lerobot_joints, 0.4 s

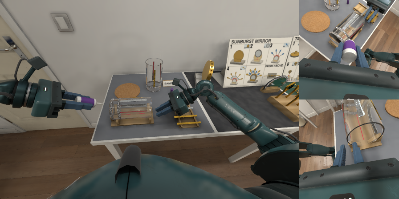R joints 27 44 -30 114 -84 72 -42, 399 -95 83, 0 82 -57, 99 -7 -10, 20. L joints 103 81 -98 133 -69 45 -20, 383 166 201, 31 -69 -65, -91 -41 0, 31. Torso joints 333. Base. Head -8 45. Camera 110 -12 463, 70 -10 -71, -14 -99 0
{"right_j1.pos": 27.1, "right_j2.pos": 44.3, "right_j3.pos": -29.9, "right_j4.pos": 113.9, "right_j5.pos": -84.5, "right_j6.pos": 71.8, "right_j7.pos": -42.0, "right_grip.pos": 18, "left_j1.pos": 103.3, "left_j2.pos": 81.1, "left_j3.pos": -97.8, "left_j4.pos": 132.6, "left_j5.pos": -69.4, "left_j6.pos": 45.1, "left_j7.pos": -20.4, "left_grip.pos": 28, "t1.pos": 333.3, "forward.pos": 0.0, "left.pos": 0.0, "turn_left.pos": 0.0, "pan.pos": -8.1, "tilt.pos": 45.2}

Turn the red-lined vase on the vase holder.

{"right_j1.pos": 29.0, "right_j2.pos": 39.4, "right_j3.pos": -34.7, "right_j4.pos": 113.2, "right_j5.pos": -90.3, "right_j6.pos": 70.1, "right_j7.pos": -38.5, "right_grip.pos": 18, "left_j1.pos": 103.4, "left_j2.pos": 81.1, "left_j3.pos": -97.8, "left_j4.pos": 132.6, "left_j5.pos": -69.4, "left_j6.pos": 45.1, "left_j7.pos": -20.4, "left_grip.pos": 23, "t1.pos": 333.4, "forward.pos": 0.0, "left.pos": 0.0, "turn_left.pos": 0.0, "pan.pos": -8.0, "tilt.pos": 45.1}
